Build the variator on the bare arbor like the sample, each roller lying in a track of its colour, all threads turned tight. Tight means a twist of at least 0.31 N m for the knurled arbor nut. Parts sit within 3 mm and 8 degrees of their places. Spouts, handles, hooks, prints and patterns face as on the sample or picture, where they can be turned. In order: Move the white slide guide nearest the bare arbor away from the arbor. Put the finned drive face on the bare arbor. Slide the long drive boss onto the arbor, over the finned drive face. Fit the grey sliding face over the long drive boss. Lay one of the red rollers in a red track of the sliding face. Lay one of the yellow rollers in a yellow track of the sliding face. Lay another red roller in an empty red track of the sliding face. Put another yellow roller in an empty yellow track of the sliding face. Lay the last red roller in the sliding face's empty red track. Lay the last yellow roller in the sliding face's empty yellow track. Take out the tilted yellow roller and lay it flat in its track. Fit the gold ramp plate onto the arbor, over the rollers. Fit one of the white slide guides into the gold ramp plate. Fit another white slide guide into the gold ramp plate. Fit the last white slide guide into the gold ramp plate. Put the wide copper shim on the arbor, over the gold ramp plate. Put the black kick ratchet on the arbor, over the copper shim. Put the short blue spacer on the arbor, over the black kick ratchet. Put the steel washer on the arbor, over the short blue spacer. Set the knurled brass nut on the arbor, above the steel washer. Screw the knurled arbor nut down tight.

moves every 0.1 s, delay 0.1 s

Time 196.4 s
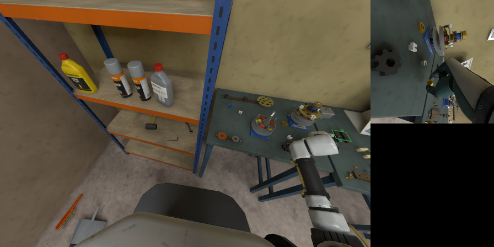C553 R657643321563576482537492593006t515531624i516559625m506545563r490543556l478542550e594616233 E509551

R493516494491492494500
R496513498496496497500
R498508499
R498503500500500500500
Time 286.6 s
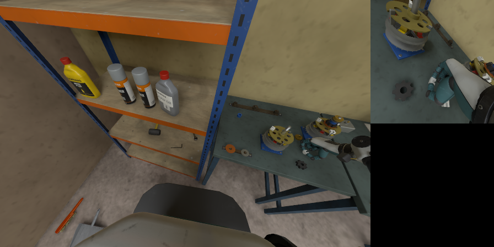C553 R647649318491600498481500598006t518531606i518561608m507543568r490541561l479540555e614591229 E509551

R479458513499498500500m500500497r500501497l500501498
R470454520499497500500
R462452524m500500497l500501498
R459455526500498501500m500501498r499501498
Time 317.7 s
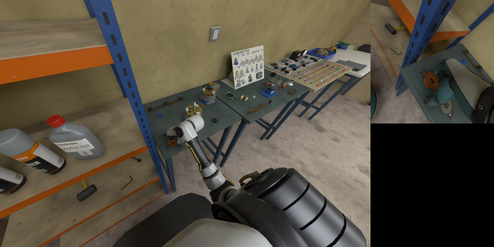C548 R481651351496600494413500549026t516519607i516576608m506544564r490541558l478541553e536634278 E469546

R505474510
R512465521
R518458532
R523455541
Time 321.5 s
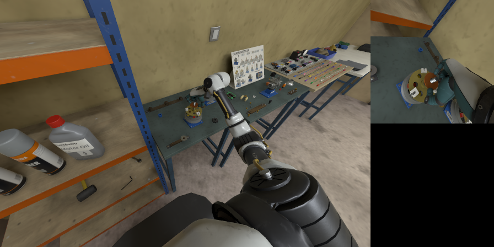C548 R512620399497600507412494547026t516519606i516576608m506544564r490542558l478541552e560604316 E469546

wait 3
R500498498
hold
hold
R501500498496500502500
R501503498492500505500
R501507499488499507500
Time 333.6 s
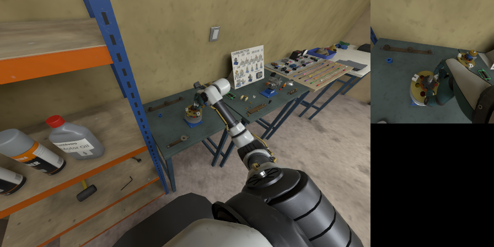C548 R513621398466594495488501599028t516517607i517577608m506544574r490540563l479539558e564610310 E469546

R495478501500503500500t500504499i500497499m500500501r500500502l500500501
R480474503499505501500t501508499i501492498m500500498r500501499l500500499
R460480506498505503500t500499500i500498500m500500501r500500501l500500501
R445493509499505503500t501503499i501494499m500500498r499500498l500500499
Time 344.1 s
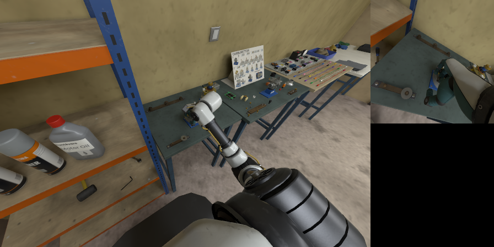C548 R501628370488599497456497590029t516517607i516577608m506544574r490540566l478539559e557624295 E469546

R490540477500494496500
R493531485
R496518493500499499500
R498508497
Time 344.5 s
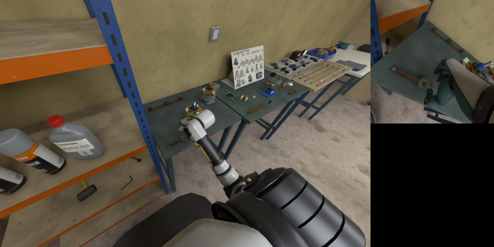C548 R498644361494600497449500586029t516517607i516577608m506544574r490540566l478539559e549632281 E469546

R499501499
hold
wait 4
R498499500
hold
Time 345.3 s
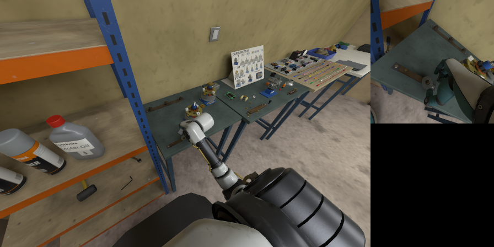C548 R498647361494600496449500586029t516517607i516577608m506544574r490540566l478539559e549633279 E469546

hold
hold
R499505499
R499511499500499500500
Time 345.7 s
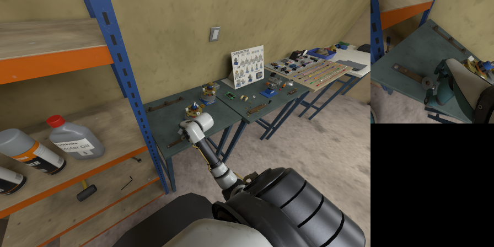C548 R497647361494600496449500586029t516517607i516577608m506544574r490540566l478539559e548633279 E469546

R499515498
R499514498
R498509498
hold
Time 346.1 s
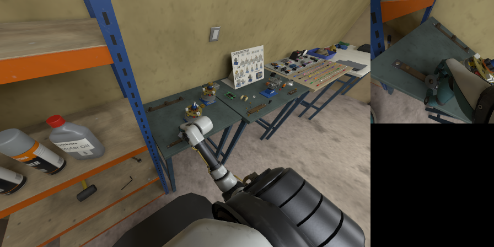C548 R497652360494600496448500585029t516517607i516577608m506544574r490540566l478539559e548633277 E469546

hold
hold
Rt500505500i501494500
Rt501512500i501488500
Ri501488500
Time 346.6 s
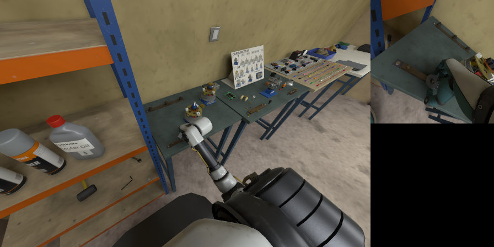C548 R497653360494600496448500585025t516519607i516574608m506544574r490540566l478539559e547634276 E469546

Rt501506500i500498500
Rt500497499i501499499m500500499r500500499
Rt500499498i501497497m500500497r500500497l501501498
hold
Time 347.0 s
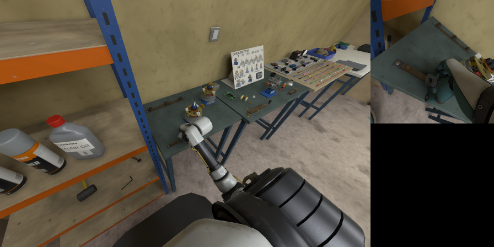C548 R497653360494600496448500585019t517522607i517570608m506544574r490540566l478539559e547634276 E469546

Rt500503499i500496499m500500497r500500497l501501497
Rm500500497r500500497
Rm500500497l500500498
Rm500500497r500500497l500500498
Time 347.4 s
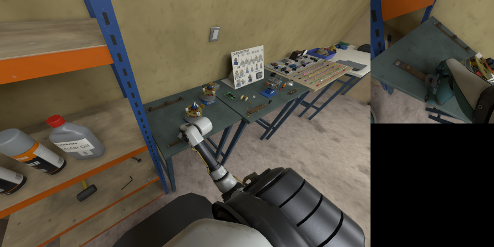C548 R497653360494600496448500585019t517522606i517569607m506544570r490540562l479540556e547634276 E469546

Rm500500497l500500498
R500497500m500500497r500501497l500501498
R500494500
R499491500
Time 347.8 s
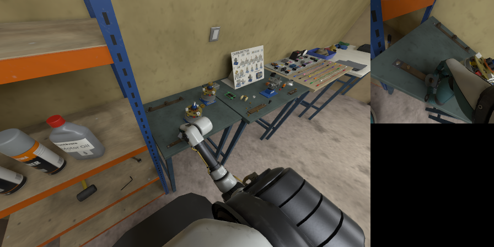C548 R497653360494600496448500585019t517523607i517570608m506544566r490540559l478540554e548633276 E469546

R499489500
R499486500i501495499m500501499r500501499l500501499
R500482501
R502474507
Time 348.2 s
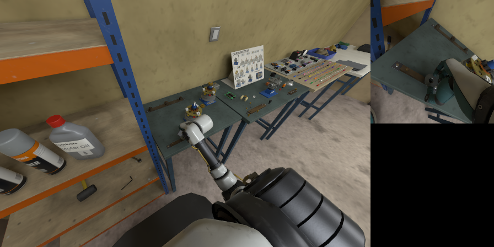C548 R497649361494600496448500585019t517523607i517570608m506544565r490541558l478541553e548633278 E469546

R505465514
R508457524
R511453531
R513451537
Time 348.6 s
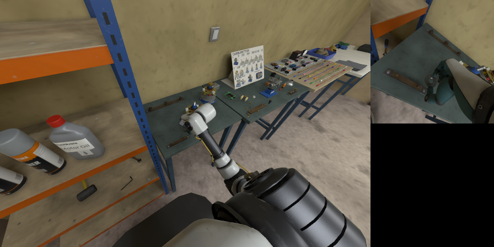C548 R499636367494600496448500585019t517523607i517569608m506545565r490542558l478542552e551629288 E469546

R514451540
R515453542
R517455544
R519463543
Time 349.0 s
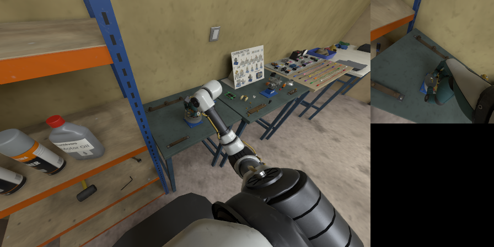C548 R505618382494600496448500585019t517523607i517569608m506545565r490542558l478542552e556617306 E469546

R520474541
R516489533
R510502521
R504508508
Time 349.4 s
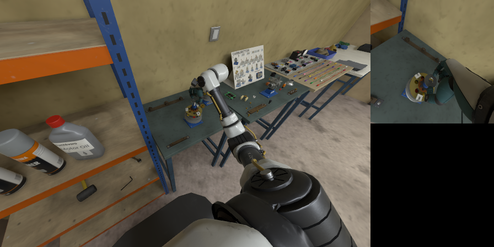C548 R512611397494600496448501585019t517523607i517569608m506545565r490542558l478542552e555606317 E469546

R501506501
hold
hold
hold
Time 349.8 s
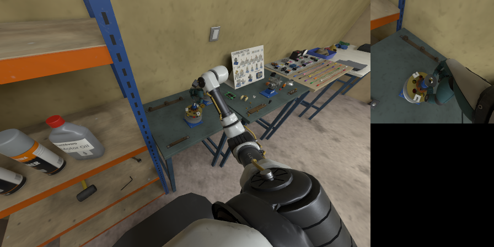C548 R513613399494600496448500585019t517523607i517569608m506545565r490542558l478542552e554606317 E469546

R499501499
R499505499499501501500
R500507499
R500508498
R500508498
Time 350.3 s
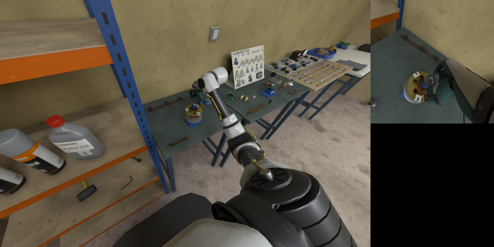C548 R513615399493600495449501586019t517523607i517569608m506545565r490542558l478542552e555607317 E469546

R499508498
R499505499
hold
hold
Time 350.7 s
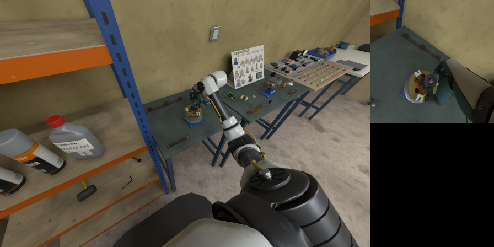C548 R512619399493600495449501586019t517523607i517569608m506545565r490542558l478542552e555608315 E469546

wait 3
R500497498
hold
hold
R500498498
hold
hold
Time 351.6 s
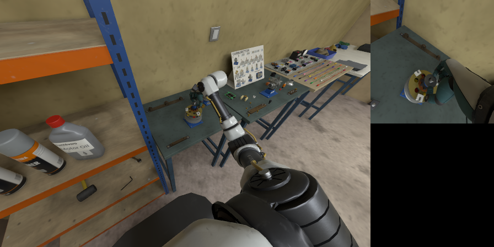C548 R513619399493600495449501586019t517523607i517569608m506545565r490542558l478542552e555608315 E469546

R500500499500500501500
R500501499500499502500
R500503499
R499502499
R499501499
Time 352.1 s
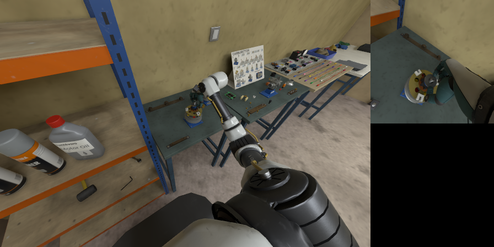C548 R513620399492600495448500585019t517523607i517569608m506545565r490542558l478542552e557608315 E469546

hold
hold
R499499498499500501500i501497499r500501500
Rt500501500i500499500r500501500
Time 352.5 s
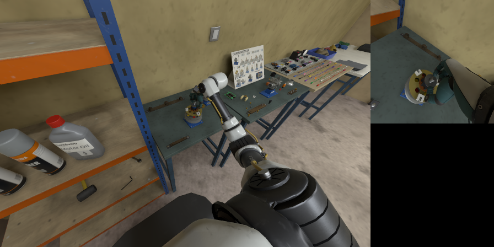C548 R513620399491600495448500585019t517523607i517569608m506545565r490542558l478542552e557608315 E469546

R500498498499500501500t500499500i500501500r500499500
Rt500496500i500503500r500499500
R500492499t499494500i499505499
R501486499t499494500i499508499m500499504r500500503l500499501
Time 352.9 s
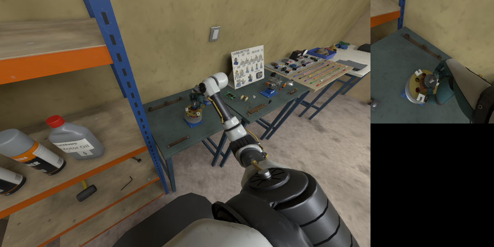C548 R513620398490599494448500585023t517520607i517572608m506545565r490541558l478542552e557608315 E469546

R501482500501500499500i499505499m500500506r500500504l501498505
R501483500t500499500m500500506r500499503l500499504
R500489499m500500505r500500502l500500503
Rm500499504r500500502l500500502
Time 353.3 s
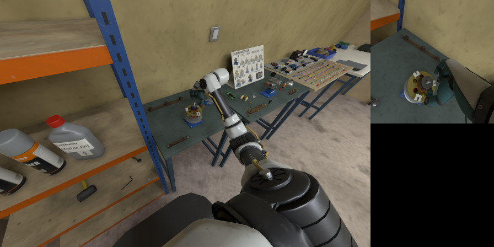C548 R513615399491599494448500585030t516516607i516578607m506544571r490541561l478540556e557606316 E469546

Rr500500502
Rr500500502
Rr500500502l500500501
R502496502501500499500t500502500i500499500r500499503l501499502
R505494508503498499500t501506499i501495499m500500499r500500501l501499500
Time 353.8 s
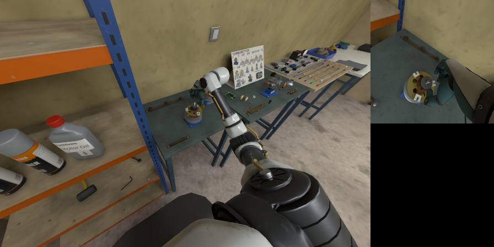C548 R513615399491599494448500585029t516516607i516578607m506543574r490541564l478540558e557606317 E469546

R511493518506495498500t500502500i500498500m500500501r500500501l501499501
R518496529510491496500t501506499i501494499m500500498r500500498l500500498
R523499537515488494500t500498500i500501501m500500501r500500501l500500501
R524504539520485491500
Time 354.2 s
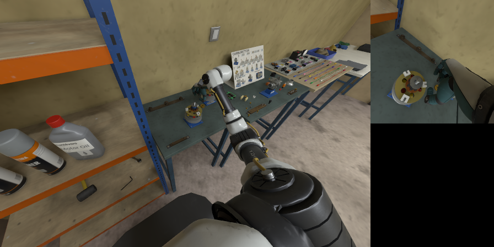C548 R518613408495600503441495581022t516521606i517573607m506543573r491540565l479539558e556603319 E469546

R524509540523484489500
R524516542524484486500
R523524542524485484500
R520533540522486482500
